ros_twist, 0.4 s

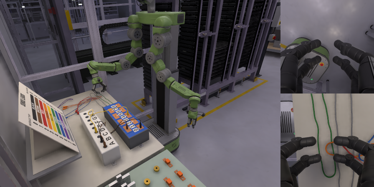R 515 -153 872, 0 34 -94, 100 1 0, 29, tips 18 -26 131, 18 19 131, -18 19 131, -18 -19 131. L 4 490 669, 0 1 -100, 89 47 0, 24, tips 18 20 146, 18 -20 147, -18 -20 147, -18 20 147. Base. Camera 898 1180 1586, -45 -75 -49, -84 54 -6

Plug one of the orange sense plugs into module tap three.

right_twist: {linear: {x: -0.006, y: -0.004, z: -0.014}, angular: {x: 0.01, y: 0.00, z: -0.01}}
right_gripper: {position: 0.019}
right_thumb: {thumb_x: 0.000, thumb_y: 0.011, thumb_z: 0.000}
right_index: {index_x: 0.000, index_y: 0.000, index_z: 0.000}
right_middle: {middle_x: 0.000, middle_y: -0.002, middle_z: -0.001}
right_ring: {ring_x: 0.000, ring_y: 0.003, ring_z: -0.001}
left_twist: {linear: {x: 0.000, y: 0.000, z: 0.000}, angular: {x: 0.00, y: 0.00, z: 0.00}}
left_gripper: {position: 0.023}
left_thumb: {thumb_x: 0.000, thumb_y: 0.000, thumb_z: 0.000}
left_index: {index_x: 0.000, index_y: 0.000, index_z: 0.000}
left_middle: {middle_x: 0.000, middle_y: 0.000, middle_z: 0.000}
left_ring: {ring_x: 0.000, ring_y: 0.000, ring_z: 0.000}
cmd_vel: {linear: {x: 0.000, y: 0.000}, angular: {z: 0.000}}
